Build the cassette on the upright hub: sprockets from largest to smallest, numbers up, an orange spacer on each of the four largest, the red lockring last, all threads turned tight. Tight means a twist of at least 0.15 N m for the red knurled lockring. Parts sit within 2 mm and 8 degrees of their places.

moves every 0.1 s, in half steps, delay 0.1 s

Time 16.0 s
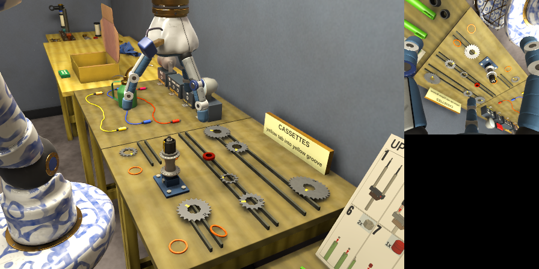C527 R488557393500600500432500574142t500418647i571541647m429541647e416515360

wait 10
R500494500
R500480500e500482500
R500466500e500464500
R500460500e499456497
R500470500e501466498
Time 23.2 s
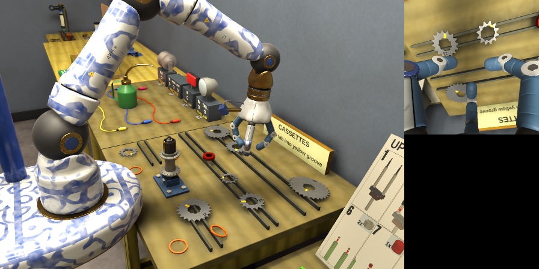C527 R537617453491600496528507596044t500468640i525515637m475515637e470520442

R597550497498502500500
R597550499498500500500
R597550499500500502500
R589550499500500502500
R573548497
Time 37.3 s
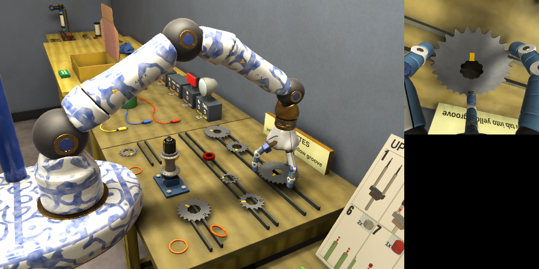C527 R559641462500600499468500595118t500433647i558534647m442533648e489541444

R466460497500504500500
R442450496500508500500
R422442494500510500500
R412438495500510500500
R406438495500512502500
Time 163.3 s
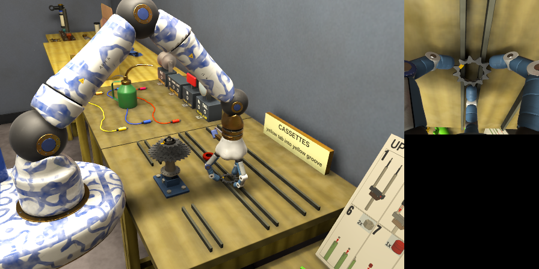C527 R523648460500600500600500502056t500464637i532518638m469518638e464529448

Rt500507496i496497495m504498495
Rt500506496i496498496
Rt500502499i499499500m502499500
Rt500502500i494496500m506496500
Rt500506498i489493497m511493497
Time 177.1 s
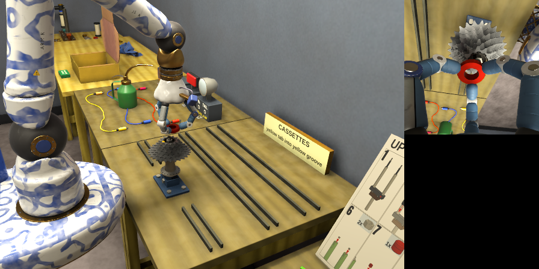C527 R480605457500600500402500480034t500474632i522512632m479513632e425501414

R495524493
R498516498
hold
hold
R500500500
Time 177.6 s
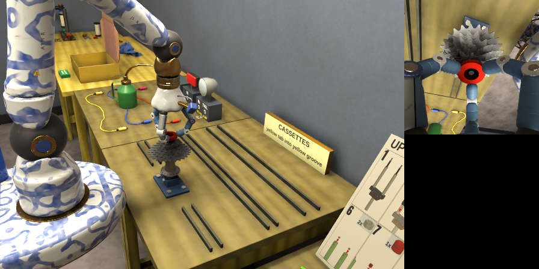C527 R479610456500600500404500474034t500474632i522512632m479513632e426501415

hold
R498500502498498498500
R498500504
R498502502
R500506500
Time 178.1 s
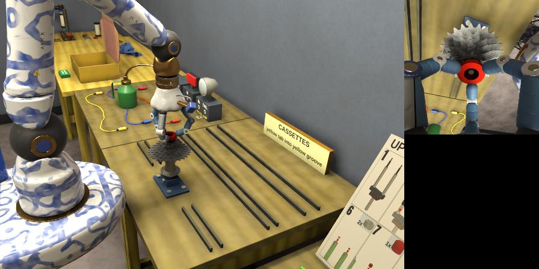C527 R478610456501600500404500473034t500474632i522512632m479513632e425501415

R500508500
R500508500
hold
hold
hold
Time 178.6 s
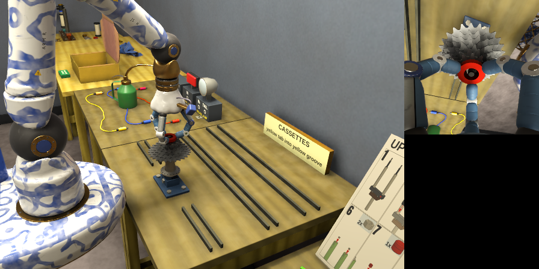C527 R478611456501600500404500473034t500474632i522512632m479513632e426501415

R502500500502544502500t500507497i489495494m510494495
R502500500502590502500t500508496i488494493m511494494
R502500500500612500500
R500500500498612500500
R500500500500612500500
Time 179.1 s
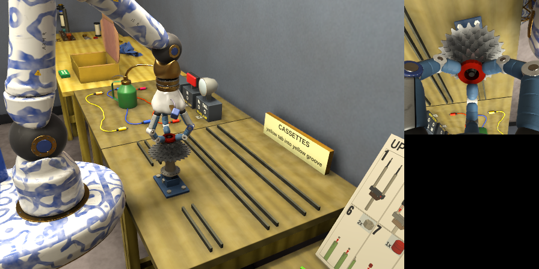C527 R479611456500600500406500533034t500475632i522513632m479513632e426501415

R500500500500610500500
R500500500500610500500
R500500500500612502500
R500500498500612502500
R500500498498612500500
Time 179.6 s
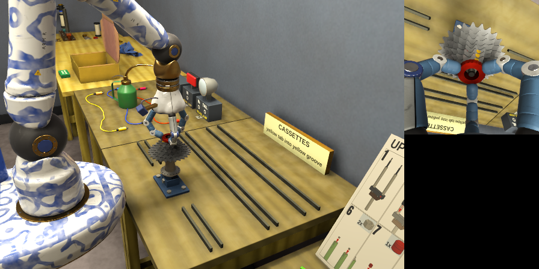C527 R479611456500600501476499597034t500475632i522513632m479513632e426501415

R500500500498612500500
R500500500500612500500
R500500500500612500500
R500500500500612500500
R500500500500612502500
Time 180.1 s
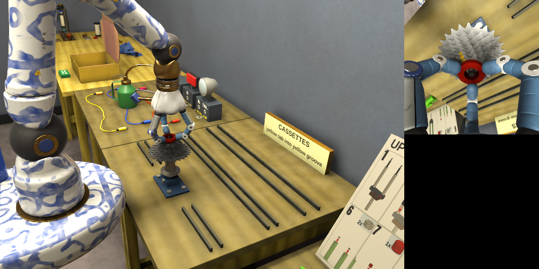C527 R479612456500600500570500572034t500475632i522512632m479513632e426501416

R500500500500612500500
R500500500500612500500
R500500500500610500500
R500500500500610502500
R500500500498610500500
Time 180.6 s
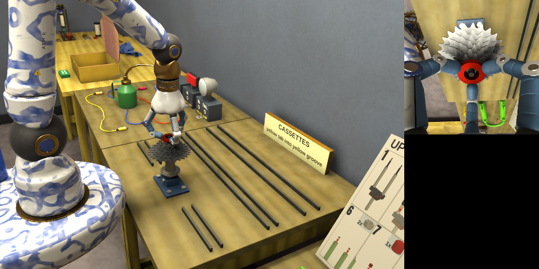C527 R479612456500600500598500479034t500475632i522512632m479513632e426501416

R500500500498612500500
R500500500500612500500
R500500500500612500500
R500500500500612500500i488495493m511493493
R500500500500612500500
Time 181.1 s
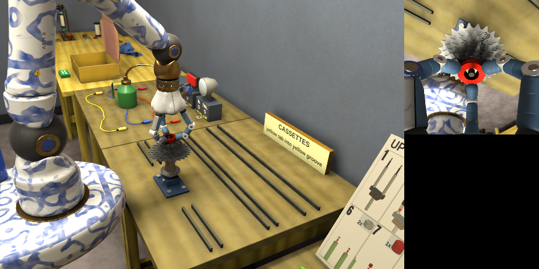C527 R479612456500600500535500406034t500475632i522512632m479513632e426501416

R500498500498612500500
R500498500498612500500
R500500500500604500500
R500498500500568500500
hold
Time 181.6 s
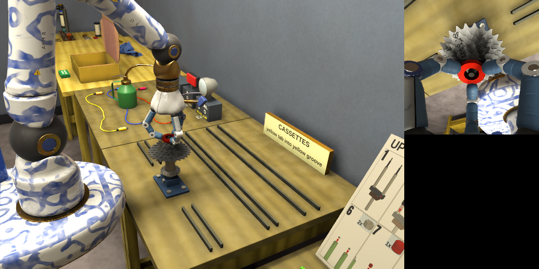C527 R478612456500600500443500418034t500475632i521513632m479513632e426501416

R500500500500504500500
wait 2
Rt500506497i491496495m508494495
Rt500502499i497499499m503498499
Rt500499500i501500500m499500500
Rt500499500i501501500m499501500
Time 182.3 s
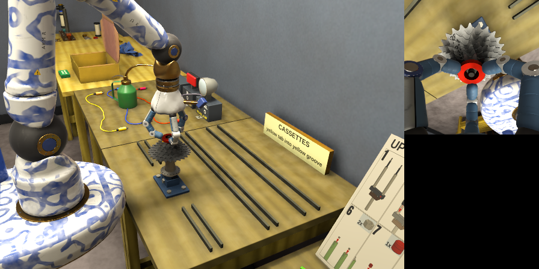C527 R478612456500600500440500420034t500474632i522513632m479513632e426501416

Rt500498500i501501500m499501500
Rt500498500i502501500m498501500
Rt500497500i502501500m498501500
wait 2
Ri501500500m499500500
R500498500500494500500m499500500
R500498500500456500500
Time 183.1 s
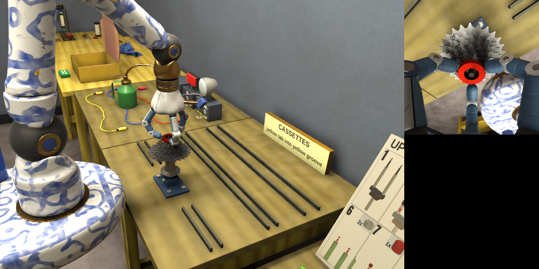C527 R478612456500600500440500420043t500470633i525515632m475515632e426501416

R500500500500414500500m499500500
R500500500500392500500
R500500500500390500500
R500498500502388500500
R500500500502388500500
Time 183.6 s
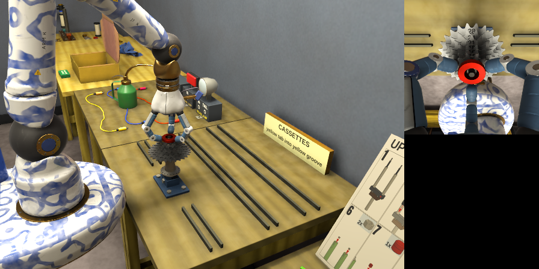C527 R478612456500600500506500400044t500470633i526515632m474515632e426501416

R500500498500388500500
R500500500500388500500
R500498500500386500500
R500498500502388500500
R500500500502388500500
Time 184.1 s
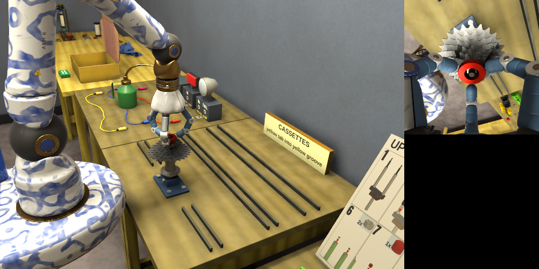C527 R478611456500600500588500452044t500470633i526515632m474515632e426501416

R500500500500388500500
R502500500500388500500
R500500500500388500500
R500500500500388500500
R500498500500388500500
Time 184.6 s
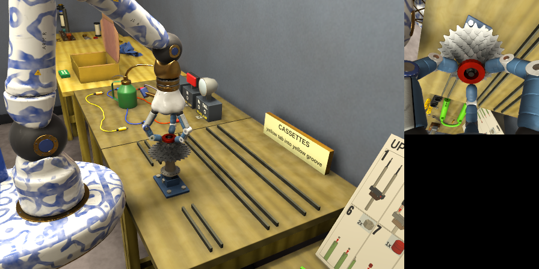C527 R479611456500600500588500548044t500470633i526515632m474515632e426501416

R500498500502388500500
R500500500502386500500
R500500500500388500500
R500500500500388500500
R500500500500388500500
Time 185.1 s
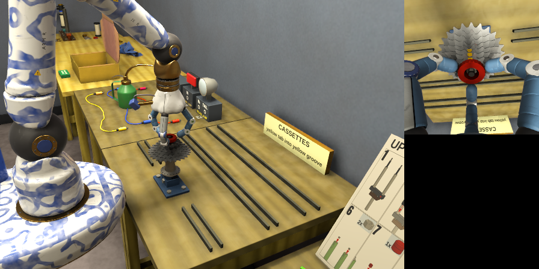C527 R479611456500600500505500600044t500470633i526515632m474515632e426501415

R500500500500388500500
R500500500502388500500
R500500500502390500500
R500498500500388498500
R500498500500388498500
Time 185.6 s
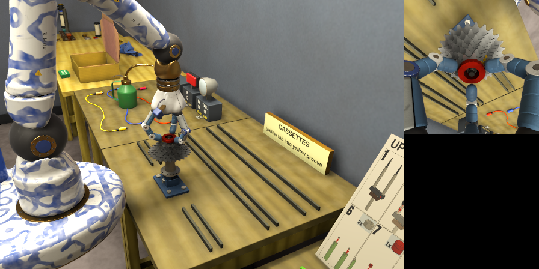C527 R479611456499600500418499558044t500470633i526515632m474515632e427501415

R500500500500388500500
R500500498502396500500
R500500498502432500500
R498498500500474500500
hold
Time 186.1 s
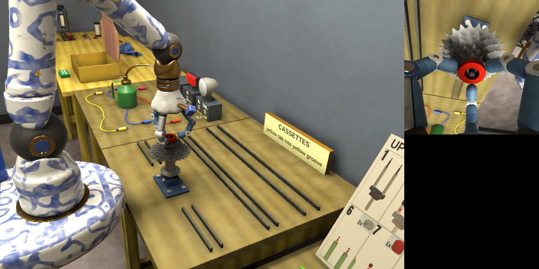C527 R479611456500600501404500473044t500470633i526515632m474515632e427501415

R500500500t500501500i498499500m502499500
Rt500503500i496498500m504498500
Rt500506500
Ri496498500m504498500
Rt500504500i500500501m504497500
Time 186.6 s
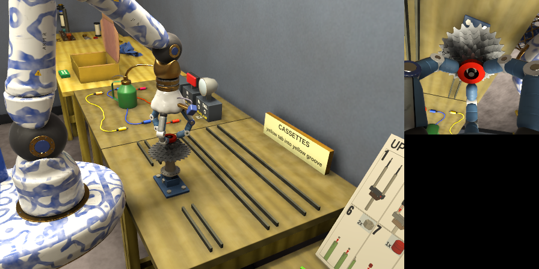C527 R478611456500600500404500471038t500473633i523513632m477514632e427501415

Rt500501499i497498499m503498499
R500500500t500503498i494496497m505497497
Rt500502498i495497497m504498497
R500500500500506500500
R500500500500544500500
R500500500500586500500
R500500500500608500500
